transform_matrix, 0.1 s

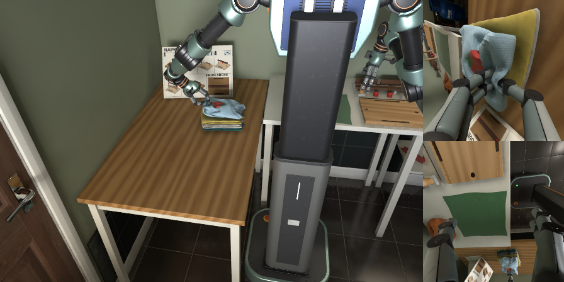R 370 -262 1042, 7 19 -98, -100 6 -6, 126, tips 0 -75 146, 12 74 147, -12 74 146. L 316 481 892, 15 -66 -74, -16 72 -67, 0, tips 0 13 145, 12 -4 147, -12 -1 146. Base. Camera -1096 82 1740, 77 21 -60, 23 -97 -5
right matrix: -0.052 -0.996 0.069 0.370 -0.980 0.065 0.187 -0.262 -0.191 -0.058 -0.980 1.042; gripper: 0.126; thumb: 0.000 -0.075 0.146; index: 0.012 0.074 0.147; middle: -0.012 0.074 0.146
left matrix: -0.976 -0.161 0.146 0.316 -0.218 0.720 -0.659 0.481 0.001 -0.675 -0.738 0.892; gripper: 0.000; thumb: 0.000 0.013 0.145; index: 0.012 -0.004 0.147; middle: -0.012 -0.001 0.146
base: 0.000 0.000 0.000

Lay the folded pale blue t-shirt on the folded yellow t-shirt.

right matrix: -0.052 -0.996 0.069 0.370 -0.980 0.065 0.188 -0.262 -0.191 -0.058 -0.980 1.042
left matrix: -0.976 -0.159 0.149 0.313 -0.218 0.711 -0.668 0.481 0.001 -0.684 -0.729 0.890; thumb: 0.000 -0.007 0.135; index: 0.012 0.013 0.138; middle: -0.012 0.015 0.138
